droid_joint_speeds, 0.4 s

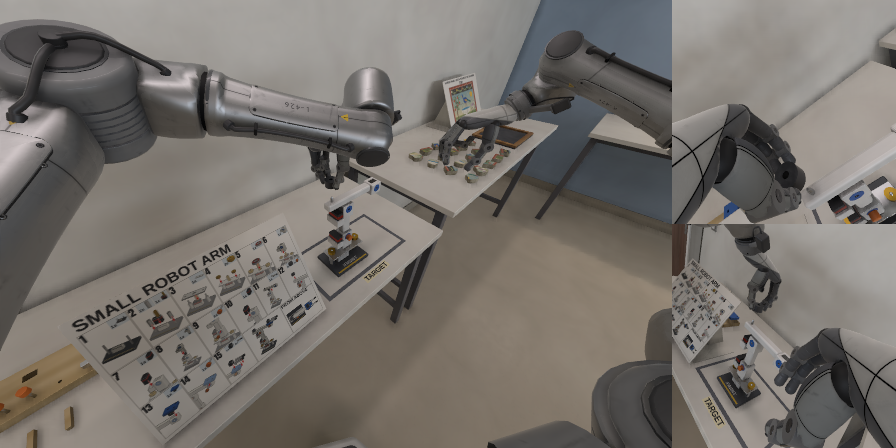R joints 67 84 -49 80 136 -78 -43, 621 -433 351, -9 26 -96, 50 85 18, 38, tips 14 23 134, 25 78 135, 7 77 136, -11 43 72. L joints 111 20 -88 92 78 -95 122, 646 -113 324, 2 2 -100, -87 -49 -3, 23, tips 15 -31 134, 26 -71 135, 7 -70 135, -11 -47 60. Torso joints 668. Base. Camera 138 -22 634, 74 -15 -66, -20 -98 0

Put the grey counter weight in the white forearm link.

[0.00, 0.00, 0.00, 0.00, 0.00, 0.00, 0.00, 0.64, 0.000, 0.000, 0.000, 0.000, 0.000, 0.000, 0.000, 0.000, 0.000, 0.000, 0.000, 0.000, -0.04, -0.02, -0.02, 0.01, -0.04, 0.01, 0.04, 0.92, 0.000, 0.000, 0.000, 0.000, 0.000, 0.000, 0.000, 0.000, 0.000, 0.000, 0.000, 0.000, 0.000, 0.000, 0.000, 0.000]
